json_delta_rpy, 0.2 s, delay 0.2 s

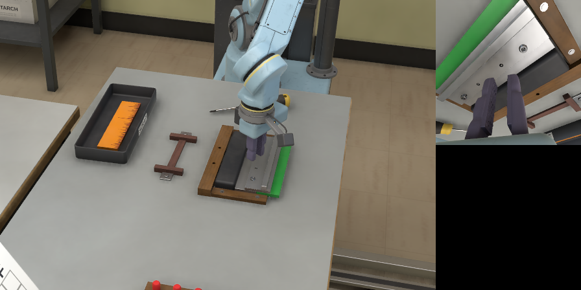R 622 97 60, 1 -1 -100, 86 -51 1, 15. Camera 1795 258 903, -80 -16 -57, -21 98 3

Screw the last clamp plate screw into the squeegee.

{"arm": {"position": {"x": -8.2, "y": 0.4, "z": -0.2}, "rotation": {"roll": 0.1, "pitch": -0.1, "yaw": 23.5}}}
